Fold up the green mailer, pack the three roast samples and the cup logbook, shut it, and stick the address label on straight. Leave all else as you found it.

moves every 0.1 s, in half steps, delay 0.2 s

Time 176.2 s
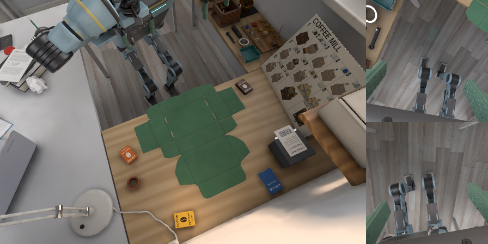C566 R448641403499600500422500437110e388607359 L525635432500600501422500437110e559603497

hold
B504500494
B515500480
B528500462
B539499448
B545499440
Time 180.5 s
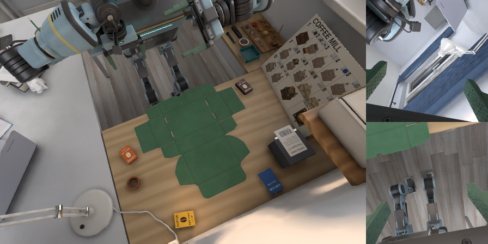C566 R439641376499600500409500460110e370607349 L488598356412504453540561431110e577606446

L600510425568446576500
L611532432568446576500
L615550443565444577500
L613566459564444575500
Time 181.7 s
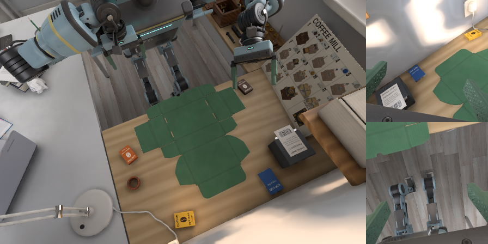C566 R439641376500600500408500460110e370607349 L550635337502547412413544521110e582610455

L533578564541454536500
L525570567538458531500
L517560563535460526500
L514552560532464521500
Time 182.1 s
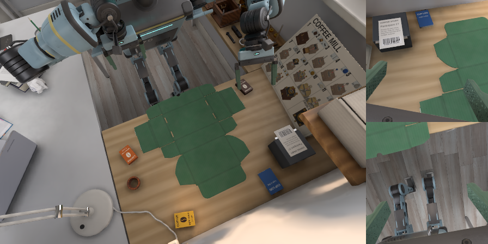C566 R439641376500600500408500460110e370607349 L559654350513574434401513495110e583611457

L509542555527470518500
L506534550523474515500
L503528542520478511500
L501520533517484508500
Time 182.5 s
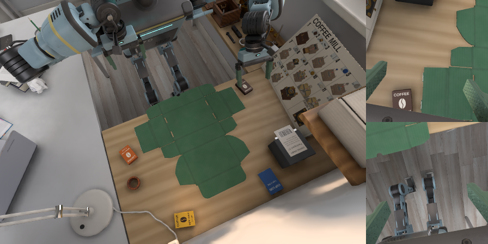C566 R439641376500600500408500460110e370607349 L561664363515589456404501471110e583612459

L501514525513490507500e498494502
L501508516507492504500
hold
L500500502502500500500
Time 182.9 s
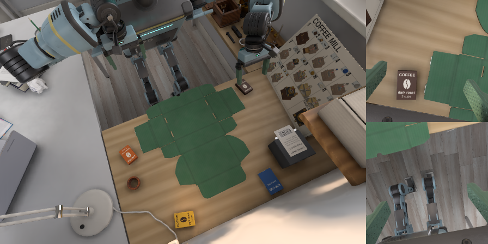C566 R439641376500600500408500460110e370607349 L562668370514594468408500460110e583612459

hold
hold
R510522453493500496500
R522544407487500493500
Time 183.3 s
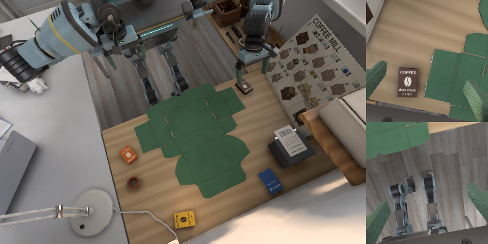C566 R439641376500600500408500460110e370607349 L562668371514594469409500460110e583612459

R524554389485500493500
R526552389483500492500e490540488 L500500498
R526552389483500492500e492536490
R526550389483500492500e498532491
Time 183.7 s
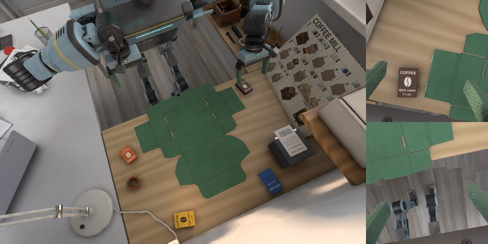C566 R443650358504600492409500460110e368614347 L562668370514594469409500460110e583612459

R524552387481500492500
R523548394483500492500
R514530434489500496500
hold
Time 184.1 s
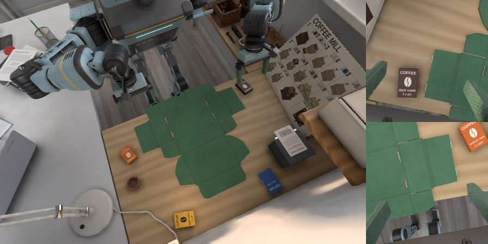C566 R448661334509598480409500459110e367622345 L562668370514594469408500460110e583612459

hold
R500500500
R501506494500500500460 L497504493502500500460
R513534468507500504460 L489528465509500504460e498518453
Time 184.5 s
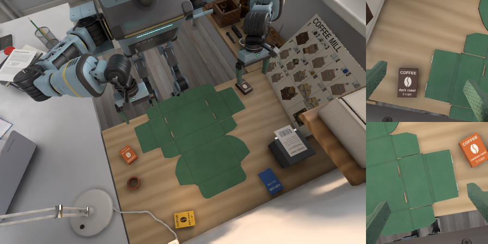C566 R450664329510597476409500459110e368625344 L562668371514594469408500460110e583612459

R523564440515500507460 L481554435519500508460e490536406
R529580422517500508460 L476570419524500511460e476538384
R527580422517500508460 L473570418522500511460e463530386
R526576426517500508460 L472566420522500511460e453532387
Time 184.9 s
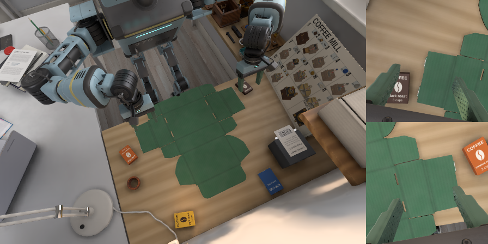C566 R453673320507598484409500459070e372628342 L559676361510597478408500460068e582615449

R528578428517500508460 L476564423522500511460e444534392
R523578440513500505460 L479566434519500508468
R518572455509500504467 L484564452513500507500
R509562475 L491558474
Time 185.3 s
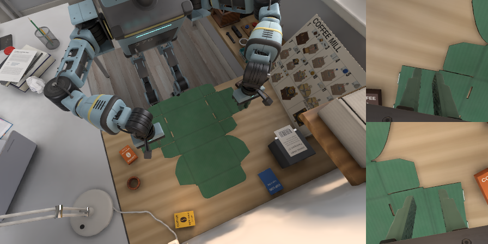C566 R458690304501600497409500459026e386636339 L553690345502600495408500460010e572623424

R504552491 L500552490
R500540498500500500500 L502540498
R502528500 L500528500
R500522500 L500522500
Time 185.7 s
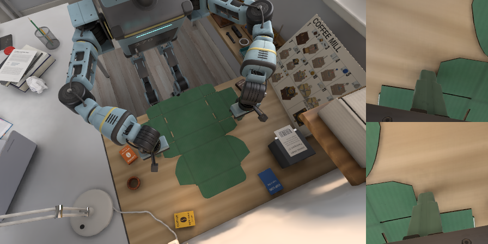C566 R460703300500600500409500459000e393643339 L551703340500600500408500460000e566631415

R500518500 L500518500
R500520500e500502500 L500514500
hold
hold
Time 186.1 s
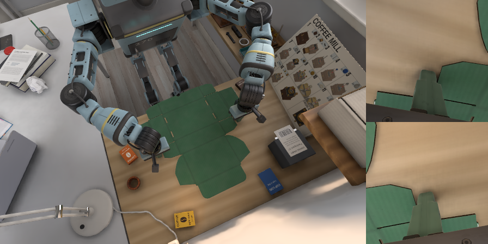C566 R460705300500600500409500459000e394645339 L551706340500600499408500460000e566633414

hold
R501510506 L498508502502500500500
R502502511 L493502503e498488500
R507500514 L487500501e497490497
R513498515 L482498498
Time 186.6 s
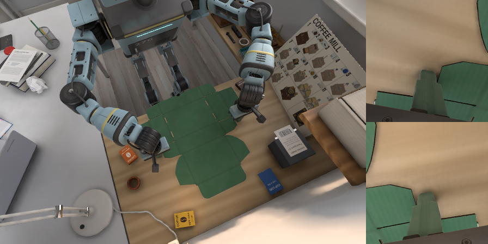C566 R460705300500600500409500459000e394644339 L551706340500600499408500460000e566633414

R512490509 L486490497
R505482503 L494482499
R509468504 L491468496
R513460507500500498500 L485460495
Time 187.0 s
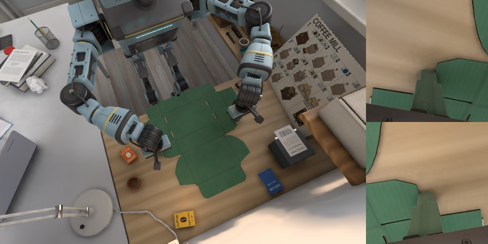C566 R461704302499600500409499460000e394644339 L549705340501600500409501460000e565632414

R522452511 L475452491
R534450515500500498500 L466450487
R545456520e532474505 L455456480
R552466524e540474506 L450468477
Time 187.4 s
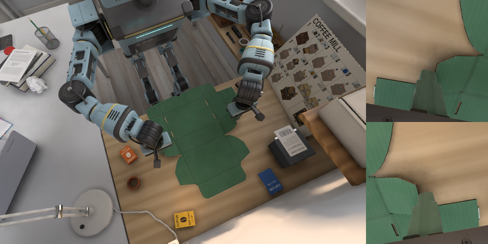C566 R463697302499600500408499460000e395641339 L547697339501600500409501459000e564628413

R556480526e543486507 L444480476
R558494527 L442494475
R558508527 L442508475
R556522526 L444520476
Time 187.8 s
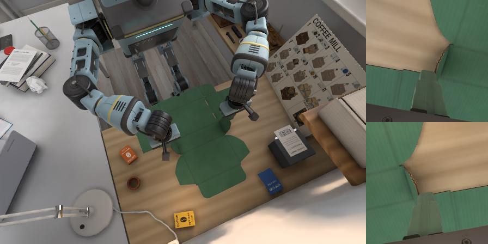C566 R473688307500600499408500460000e404636340 L537689335500600499409500459000e558625409

R550536523 L448534476e460514469
R543542518 L457544481
R527540510 L477550491
R511542504 L497548497
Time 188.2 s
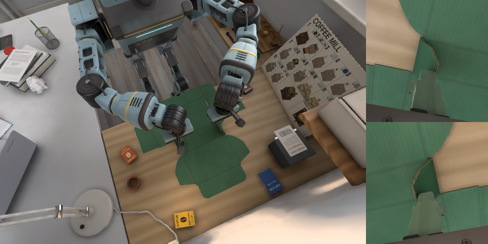C566 R485691312500600500408500460000e414638342 L525691329500600499409499460000e549626403

R502544500e502516500 L502548500
R498542500 L500542500
R498526500 L500526500
hold
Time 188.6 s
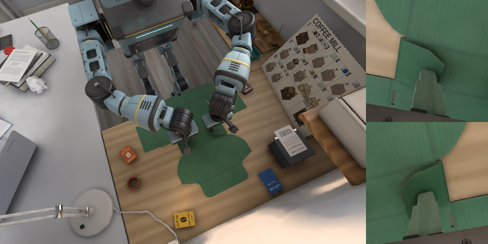C566 R489700314500600500408500460000e417642343 L522701328500600499409500460000e547632400

hold
hold
hold
R500470502 L507474508
R498440510 L510442519
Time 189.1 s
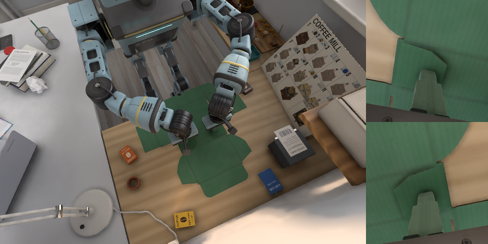C566 R488703314500600500408500460000e417643343 L522703328500600499408500460000e547633400

R483432531 L505434542
R462452555e442470485 L495452569e548450545
R439472567e418478482 L492474592e559454558
R421492571e405490484 L497490608e566466565
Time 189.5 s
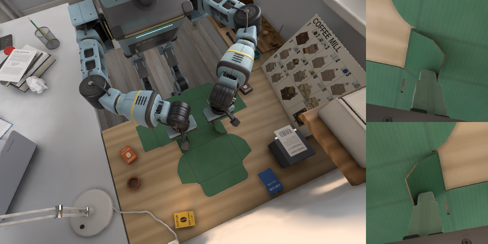C566 R486692318500600500408500460000e414639342 L523693334500600499409500460000e552627404

R406508564 L514506614e566482572
R396516553 L529516613e569494580
R391522548 L537522612e565500586
R394524545 L538524608
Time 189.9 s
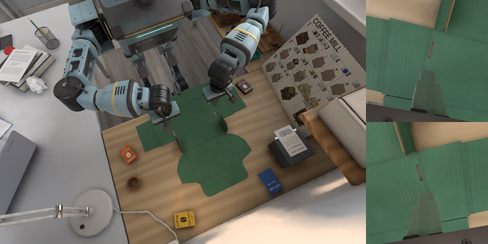C566 R468691332500600499408500460000e394636339 L525692357500600499409500460000e566619418

R405530543 L528530598
R421536542 L518536586
R443540539 L508540567
R462542533 L502542549
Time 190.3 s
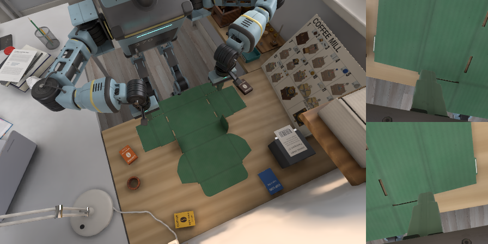C566 R447697342501600500408500460000e372639341 L532697379500600499408499460000e579621436

R481536521 L498536526e505508507
R492528509 L498528510e499506496
R498516502 L500514502
hold
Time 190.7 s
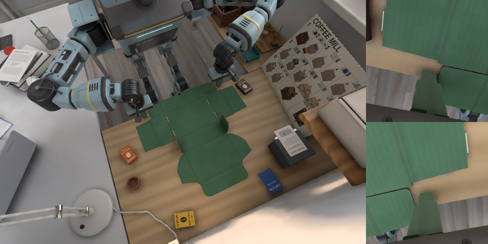C566 R440704348500600500408500460000e363643343 L532705388500600499408500460000e582625442

hold
R503504505 L497504503
R509500508 L493500503
R514500511 L487498501
R514498509e515492495 L486496497
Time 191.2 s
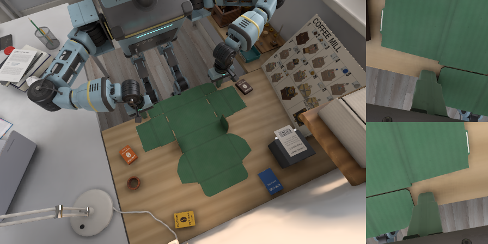C566 R440705348500600500408500460000e363644343 L532705388500600499409500460000e582625442

R509490506 L491490496
R505480503 L495482497
R507468504 L493470496
R513460505 L487460495
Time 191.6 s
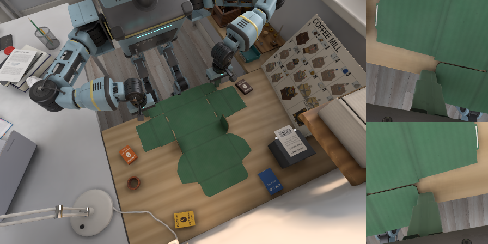C566 R442704350500600500408500460000e366643343 L530705389500600500409500460000e582624441

R523454509 L478454489
R534450513500498498500 L468450485
R543456519 L459456481e476468470
R550466523 L452466477
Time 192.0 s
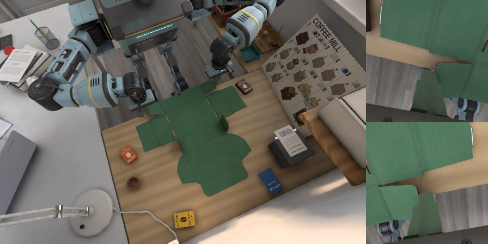C566 R444696351499600500408499460000e368639342 L528697388501600500409501460000e581621440

R556480524 L446480476
R558492527 L442492473
R558506527 L442506473
R556520524e562500497 L444518474
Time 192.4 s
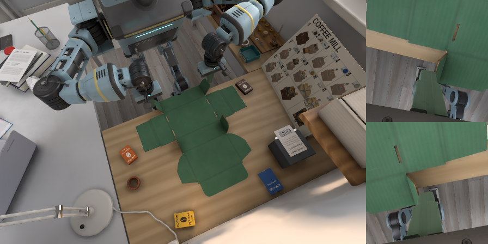C566 R454688355500600500409500459000e378635340 L518688383500600499409500459000e575615433

R551534521 L450534477
R545536518 L457542481
R528542512 L478550489e477518466
R509542504 L493546494
